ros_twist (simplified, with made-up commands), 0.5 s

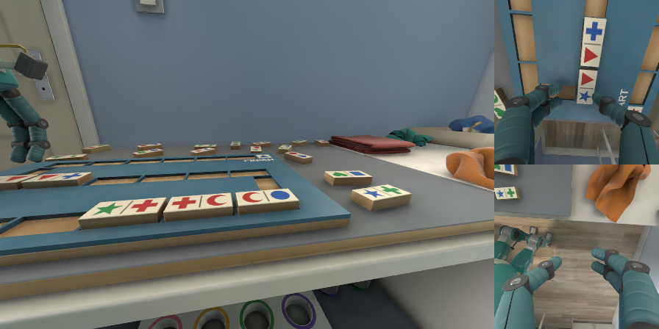R 335 -388 217, -1 0 -100, 37 -93 0, 44, tips 0 -31 146, 12 30 146, -12 30 147. L 369 375 67, 1 0 -100, -96 -28 -1, 44, tips 0 32 146, 12 -29 147, -12 -29 147. Base. Head 6 17. Camera 180 9 126, 95 10 -30, 10 -99 0

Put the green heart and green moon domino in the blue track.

right_twist: {linear: {x: 0.000, y: 0.000, z: 0.000}, angular: {x: 0.00, y: 0.00, z: 0.00}}
right_gripper: {position: 0.044}
right_thumb: {thumb_x: 0.000, thumb_y: 0.000, thumb_z: 0.000}
right_index: {index_x: 0.000, index_y: 0.000, index_z: 0.000}
right_middle: {middle_x: 0.000, middle_y: 0.000, middle_z: 0.000}
left_twist: {linear: {x: 0.224, y: 0.143, z: 0.003}, angular: {x: 0.03, y: 0.02, z: 0.41}}
left_gripper: {position: 0.044}
left_thumb: {thumb_x: 0.000, thumb_y: 0.000, thumb_z: 0.000}
left_index: {index_x: 0.000, index_y: 0.000, index_z: 0.000}
left_middle: {middle_x: 0.000, middle_y: 0.000, middle_z: 0.000}
cmd_vel: {linear: {x: 0.000, y: 0.000}, angular: {z: 0.000}}
head: {pan: 0.00, tilt: 0.00}
